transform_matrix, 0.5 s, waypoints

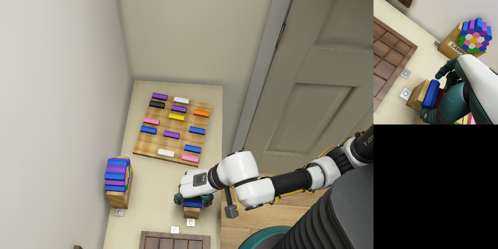R 390 -278 87, 3 4 -100, 93 -38 1, 42, tips 15 8 124, 15 85 125, 6 43 71, -10 41 61, -22 40 56. Camera 533 33 1040, -19 -50 -85, -95 32 2
matrix: 0.376 0.926 0.030 0.390 0.925 -0.377 0.044 -0.278 0.052 0.011 -0.999 0.087; gripper: 0.042; thumb: 0.015 0.008 0.124; index: 0.015 0.085 0.125; middle: 0.006 0.043 0.071; ring: -0.010 0.041 0.061; little: -0.022 0.040 0.056

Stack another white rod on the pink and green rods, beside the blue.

matrix: 0.393 0.919 0.024 0.391 0.918 -0.393 0.041 -0.298 0.048 0.006 -0.999 0.120; thumb: 0.015 0.007 0.124; index: 0.015 0.086 0.125; middle: 0.006 0.044 0.074; ring: -0.010 0.041 0.065; little: -0.022 0.040 0.058
